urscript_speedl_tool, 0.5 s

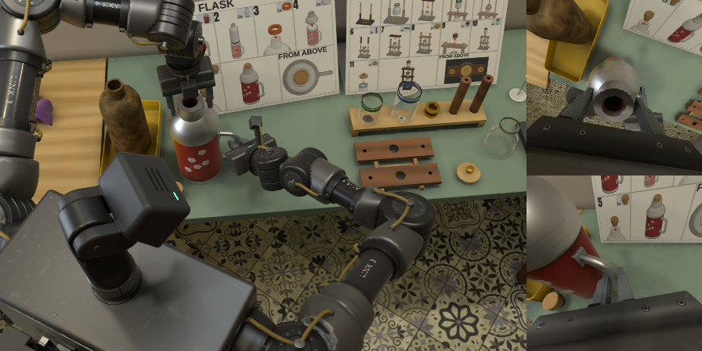R -67 1215 839, -42 57 71, 86 0 51, 12. L -161 1071 840, 0 100 0, 96 0 27, 72. Base. Camera 1320, 0 85 52, 100 0 0

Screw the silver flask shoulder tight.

speedl(in_tool([0.000, 0.000, 0.000, 0.00, 0.00, 0.00]), a=5) # right
rq_move(255) # right
speedl(in_tool([0.001, 0.000, 0.000, 0.00, 0.00, -2.03]), a=5) # left
rq_move(142) # left
set_base([0.000, 0.000, 0.000])
